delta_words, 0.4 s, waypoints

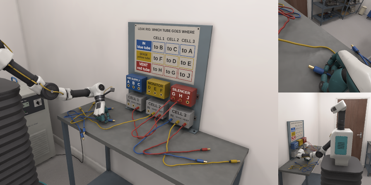R -188 639 1146, 40 91 0, -23 11 -97, 0, tips 18 35 106, 19 55 107, 7 44 65, -10 41 58, -21 40 53. Base. Camera 636, 0 36 93, 100 -1 0

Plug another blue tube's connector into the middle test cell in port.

R right 20 up 33 near 35 tipaway 1 ccw 5 tipright 2t501505498i501495498m500501498r499501498l500501498 B500500500
